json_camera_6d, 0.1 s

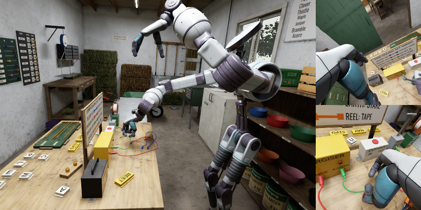R -208 225 1228, -11 99 -4, -75 -6 66, 11, tips 24 36 133, 26 81 135, 8 54 93. L -47 -266 912, -6 96 27, 97 0 23, 119, tips 21 14 152, 30 -130 154, 6 -130 154. Base. Camera 643, 6 -96 -26
{"right": {"position": [-0.208, 0.225, 1.228], "rotation": [-0.655, -0.098, -0.750, -0.748, -0.057, 0.661], "gripper": 0.011, "thumb": [0.024, 0.036, 0.133], "index": [0.026, 0.081, 0.135], "middle": [0.008, 0.054, 0.093]}, "left": {"position": [-0.047, -0.266, 0.912], "rotation": [-0.225, -0.275, 0.935, 0.972, -0.003, 0.234], "gripper": 0.119, "thumb": [0.021, 0.014, 0.152], "index": [0.030, -0.130, 0.154], "middle": [0.006, -0.130, 0.154]}, "base": [0.000, 0.000, 0.000]}

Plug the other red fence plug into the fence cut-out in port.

{"right": {"position": [-0.205, 0.219, 1.253], "rotation": [-0.525, -0.049, -0.850, -0.847, -0.067, 0.527], "gripper": 0.011, "thumb": [0.024, 0.036, 0.133], "index": [0.026, 0.081, 0.136], "middle": [0.008, 0.055, 0.092]}, "left": {"position": [-0.046, -0.266, 0.912], "rotation": [-0.226, -0.274, 0.935, 0.972, -0.003, 0.234], "gripper": 0.119, "thumb": [0.021, 0.014, 0.152], "index": [0.030, -0.130, 0.154], "middle": [0.006, -0.130, 0.154]}, "base": [0.000, 0.000, 0.000]}
